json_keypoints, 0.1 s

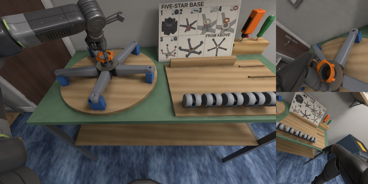R 328 -361 254, 0 0 -100, 100 0 0, 96, tips 15 -12 123, 21 106 124, 4 106 125, -13 107 122, -28 104 102. L 575 393 130, 0 0 -100, -64 -77 0, 48, tips 15 -3 124, 15 -87 122, 6 -45 63, -10 -43 56, -22 -42 51. Base. Head 22 39. Camera 161 32 430, 60 29 -74, 36 -93 -7
{"right": {"points": [327.1, -360.6, 374.2, 269.6, -360.6, 253.9, 385.6, -360.7, 254.5], "thumb": [15.0, -12.1, 123.1], "index": [21.1, 105.7, 124.2], "middle": [4.0, 106.3, 125.3], "ring": [-12.5, 106.7, 121.6], "little": [-28.1, 104.4, 102.2]}, "left": {"points": [574.9, 392.3, 250.0, 552.7, 366.5, 130.0, 596.4, 418.5, 130.0], "thumb": [15.3, -2.9, 124.5], "index": [15.3, -86.9, 121.6], "middle": [6.2, -44.7, 62.6], "ring": [-10.0, -43.4, 55.6], "little": [-21.9, -41.8, 50.6]}, "base": [0.0, 0.0, 0.000], "head": [0.380, 0.676]}

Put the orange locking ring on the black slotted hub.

{"right": {"points": [327.1, -360.7, 374.1, 269.7, -360.7, 253.8, 385.7, -360.8, 254.4]}, "left": {"points": [575.7, 393.7, 247.5, 557.6, 372.9, 127.7, 591.6, 413.3, 127.2], "thumb": [16.3, -26.3, 123.4], "index": [16.9, -66.0, 118.5], "middle": [6.2, -44.7, 62.5], "ring": [-10.1, -42.9, 55.7], "little": [-21.4, -41.4, 51.0]}}
